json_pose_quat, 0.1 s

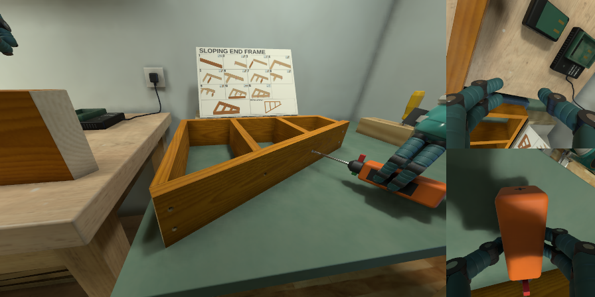R 450 -343 50, 5 30 -95, -57 79 22, 35, tips 0 -24 144, 12 28 147, -12 28 147. L 481 353 290, 35 1 -94, 82 49 31, 44, tips 0 31 145, 12 -30 147, -12 -30 147. Base. Head 0 25. Camera 199 0 233, 91 0 -42, 0 -100 0
{"right": {"position": [0.450, -0.343, 0.050], "rotation": [0.067, -0.291, 0.945, 0.136], "gripper": 0.035, "thumb": [0.000, -0.024, 0.144], "index": [0.012, 0.028, 0.147], "middle": [-0.012, 0.028, 0.147]}, "left": {"position": [0.481, 0.353, 0.290], "rotation": [0.150, 0.496, 0.851, 0.093], "gripper": 0.044, "thumb": [0.000, 0.031, 0.145], "index": [0.012, -0.030, 0.147], "middle": [-0.012, -0.030, 0.147]}, "base": [0.000, 0.000, 0.000], "head": [0.000, 0.435]}

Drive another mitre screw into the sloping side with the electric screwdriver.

{"right": {"position": [0.428, -0.357, 0.061], "rotation": [0.064, -0.291, 0.945, 0.138], "gripper": 0.020, "thumb": [0.000, 0.008, 0.129], "index": [0.012, -0.003, 0.135], "middle": [-0.012, -0.002, 0.135]}, "left": {"gripper": 0.043, "index": [0.012, -0.030, 0.146]}}
